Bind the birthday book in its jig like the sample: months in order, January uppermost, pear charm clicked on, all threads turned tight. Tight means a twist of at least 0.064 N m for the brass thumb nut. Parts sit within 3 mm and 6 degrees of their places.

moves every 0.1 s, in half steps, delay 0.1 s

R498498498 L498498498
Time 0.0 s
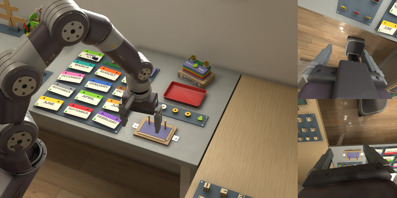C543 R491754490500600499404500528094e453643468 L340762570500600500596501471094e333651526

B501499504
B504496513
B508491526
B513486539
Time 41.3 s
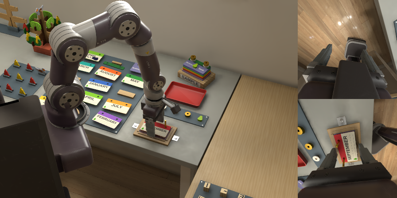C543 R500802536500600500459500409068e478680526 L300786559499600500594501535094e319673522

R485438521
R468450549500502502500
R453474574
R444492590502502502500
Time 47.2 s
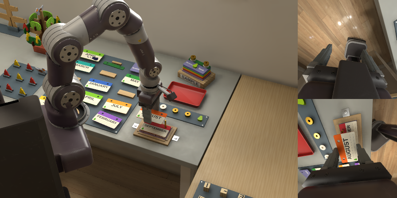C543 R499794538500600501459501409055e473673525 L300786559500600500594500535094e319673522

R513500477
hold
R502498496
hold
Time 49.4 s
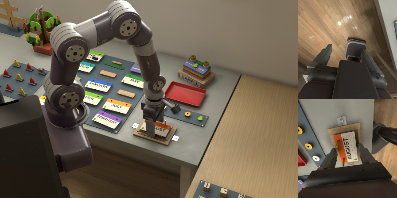C543 R500805536500600500460500409068e480681526 L300786559499600500594501535094e319673522

hold
R500496500
R500488500
R498474500
R490454506
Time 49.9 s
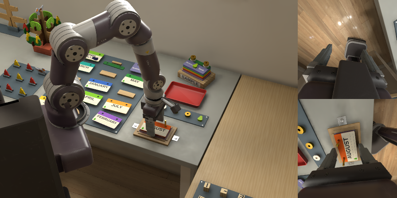C543 R500802536500600500460500409068e479679526 L300786559499600500594501535094e319673522

R477440515
R452452536
R432476557500498502500
R419498569500496502500
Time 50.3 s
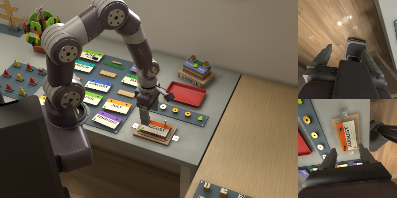C543 R490793545501600500460500408068e469672528 L300786559499600500594501535094e319673522

R417510571500496502500
R419518569502496502500e458514546 Le500500502
R419522567502496502500
R425522561
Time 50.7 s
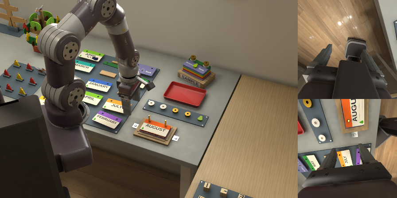C543 R475797558501600499463500407068e460674538 L300786559499600500594501535094e319673522

R434520553502498502500
R452516538502498502500
R471510523
R486504511
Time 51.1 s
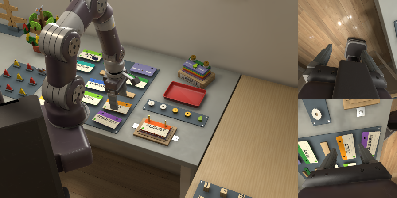C543 R465800567501600499464500407068e455677545 L300786559499600500594501535094e319673522

R492500506
hold
hold
hold
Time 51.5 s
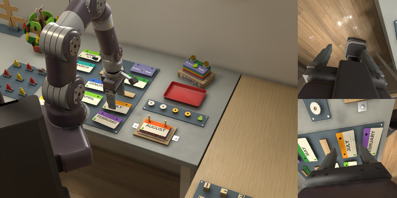C543 R464800567500600500464500407068e454677546 L300786559499600500594501535094e319673522

hold
hold
R500510498
R498522498
R498530498
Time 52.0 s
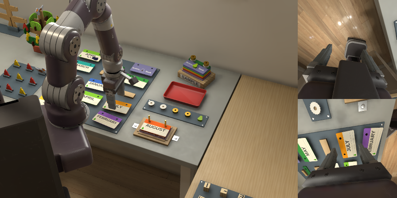C543 R464803567500600500464500407068e455679547 L300786559500600500594501535094e319673522

R500526500
R500518498
R500508498
hold
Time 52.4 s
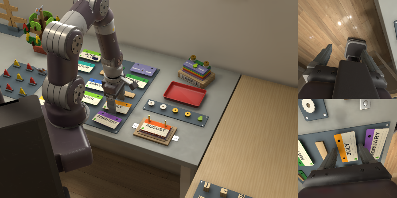C543 R464807567500600500464500407068e456682550 L300786559499600500594501535094e319673522

hold
R500498498500498500484
hold
hold
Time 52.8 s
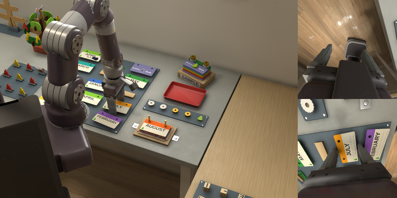C543 R464807567500600500465500406055e456682550 L300786559499600500594501535094e319673522

hold
R498496498500500500495
R498486498
R502474496
R512456489
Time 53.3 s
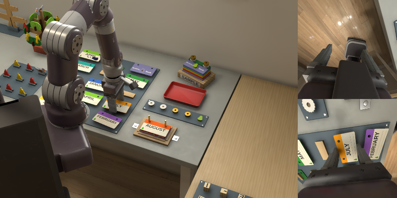C543 R464805567500600500465500406055e455680548 L300786559499600500594501535094e319673522

R525444475500502500500
R548448456
R567464439500502500500
R579480431500504500500
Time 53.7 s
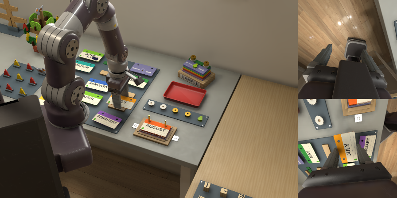C543 R473795559499600501464501407055e458672538 L299786559500600500594500535094e319673522

R583490427498504498500
R583498427498504498500
R581500427498504498500
R575500431
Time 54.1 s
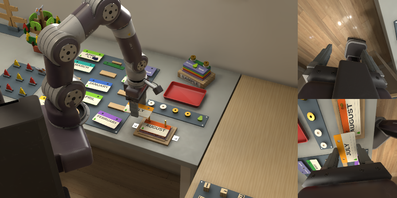C543 R490794545499600501461501408055e468672529 L300786559500600500594500535094e319673522

R564500441498502498500
R546500456498502498500
R529500471
R515500485
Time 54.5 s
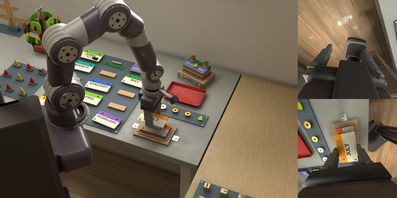C543 R500794536500600500460500408055e474673523 L300786559500600500594501535094e319673522

R506500492
hold
hold
hold
hold
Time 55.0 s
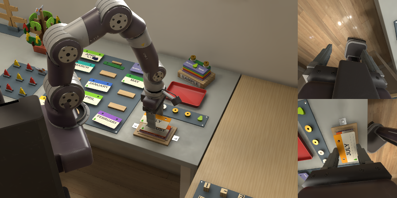C543 R501795535500600500460500408055e474674523 L300786559499600500594501535094e319673522

hold
R498500500
R498502502
R498506502500502500500
R498512500
R500522498
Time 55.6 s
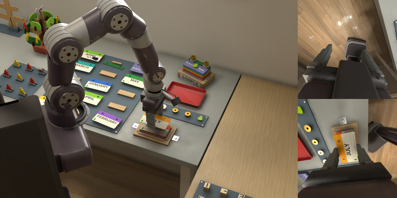C543 R500796536500600500459500409055e475675524 L300786559499600500594501535094e319673522

R500530498
R500532498
R500530498
R500518498
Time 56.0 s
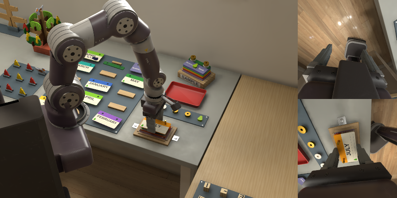C543 R501803536500600500459500409055e479680526 L300786559499600500594501535094e319673522

R498508498500500500513
hold
hold
hold
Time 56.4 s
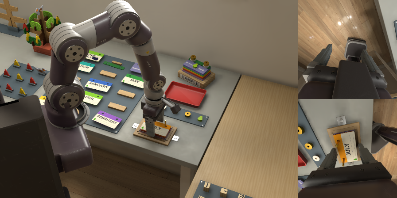C543 R500804536500600500459500409068e479681526 L300786559499600500594501535094e319673522

R500496498
R500486498
R496472500
R484454503
R464442511500498500500
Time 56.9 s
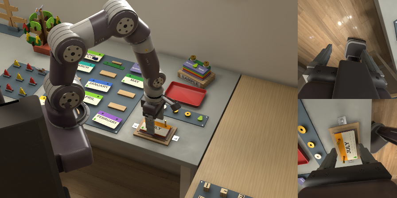C543 R499797537500600500459500409068e476676525 L300786559499600500594501535094e319673522

R435456521
R409480530
R396498536500498502500
R394504538
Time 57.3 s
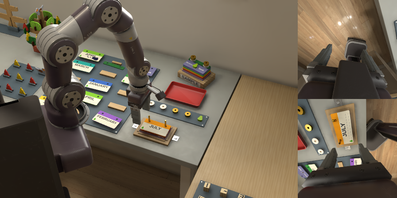C543 R483793542501600499460500408068e464670528 L300786559499600500594501535094e319673522

R394506538502498502500
R392508536502498502500
R390508536502496502500
R392508536e437506531
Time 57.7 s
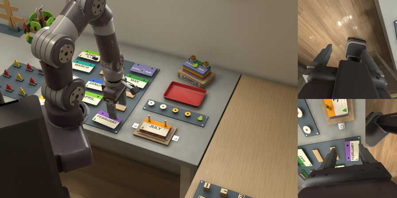C543 R461795550501600500462500408068e452670535 L300786559499600500594501535094e319673522

R392508538e433506529
R392508536500498502500e431510525 Le500502500
R392508536
R390510536502496504500
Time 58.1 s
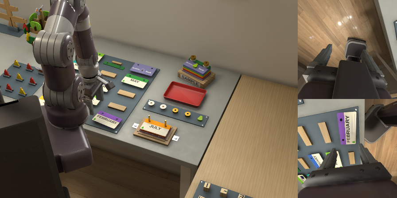C543 R437797559502600500463500407068e438671540 L299786559499600500594501535094e319673522

R390510536
R390508536
R390508536500498504500
R393508534
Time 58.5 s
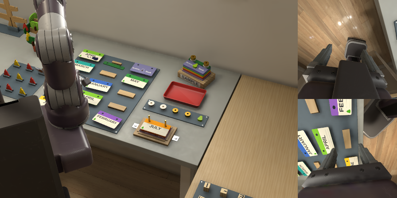C543 R418799566501600500465500406068e423674545 L299786559499600500594501535094e319673522

R401508532500498502500
R413506526
R437504519500498504500
R461502512
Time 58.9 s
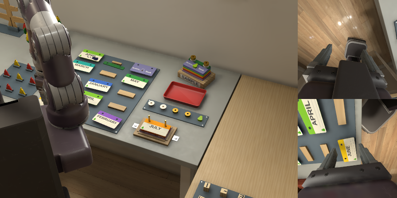C543 R400800572501600500466500406068e413678547 L299786559500600500594500535094e320673522

R480500507
R490500502
hold
hold
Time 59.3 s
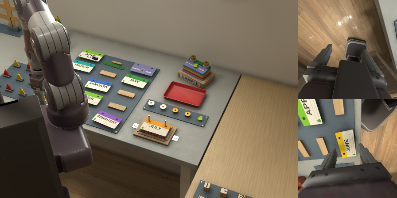C543 R398800572500600500466500406068e411679548 L299786559500600500594500535094e319673522

hold
hold
hold
R502510500
R502524500
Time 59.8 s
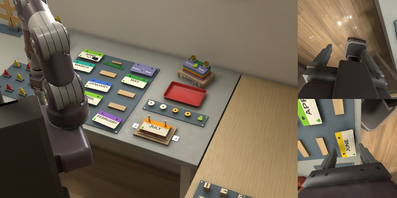C543 R398801573500600500466500406068e411679548 L299786559500600500594500535094e319673522

R502530500
R502526498
R502516500502500500500
R502508498
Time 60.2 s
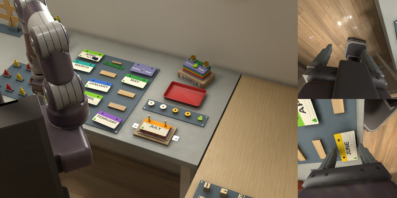C543 R398807573500600500466500406068e410684551 L299786559500600500594500535094e319673522

R500502498
hold
hold
R502498498500500500484
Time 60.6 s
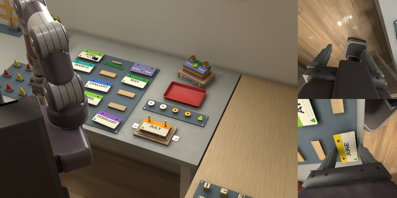C543 R398807573500600500466500406068e410684551 L299786559500600500594500535094e319673522

hold
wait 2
R500496500500500500495
R500488498
R504476496
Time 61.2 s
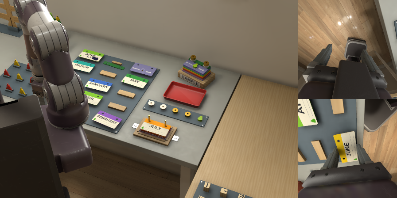C543 R398807573500600500466500406055e410683551 L299786559500600500594500535094e319673522

R524462489
R551456482
R577464471
R595476466500502498500
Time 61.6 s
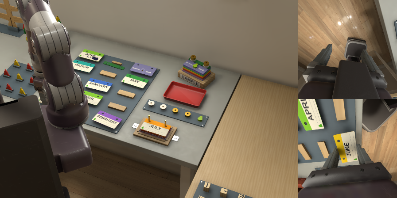C543 R407799569499600500466500406055e417676546 L299786559500600500594500535094e319673522

R604488462500504498500
R606492460
R604494460
R606494460498502498500
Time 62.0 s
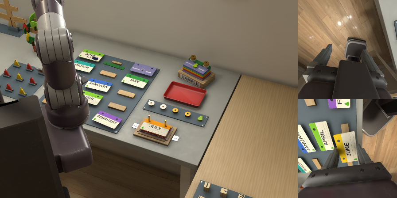C543 R425797563499600500465500406055e431672542 L299786559500600500594500535094e319673522

R606494460
R606492460500502496500
R608492458500502496500
R608494458
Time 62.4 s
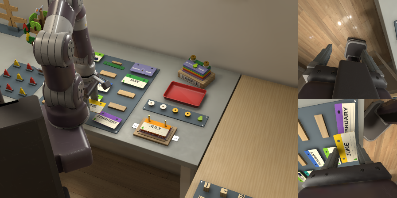C543 R446795555499600501464500407055e445670538 L300786559500600500594500535094e319673522

R608494458498504498500
R606494458
R606494458
R606494456498502496500
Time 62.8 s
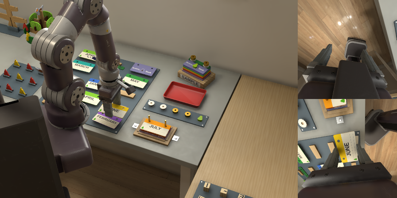C543 R470794547499600500462500408055e458670531 L300786559500600500594500535094e319673522

R608496458
R604500458498502498500
R596502462498502498500
R583502467
